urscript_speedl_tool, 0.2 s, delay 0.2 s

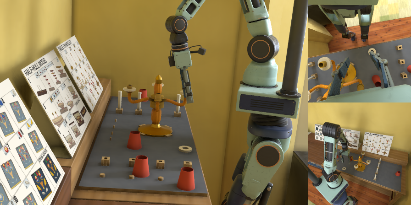R 158 402 1658, 24 97 3, 6 1 -100, 76. Base. Camera 1418, 2 26 97, 100 -6 0

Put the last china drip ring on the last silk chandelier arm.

speedl(in_tool([-0.057, 0.120, 0.178, 0.04, 0.12, -0.06]), a=5)
rq_move(115)
set_base([0.000, 0.000, 0.00])
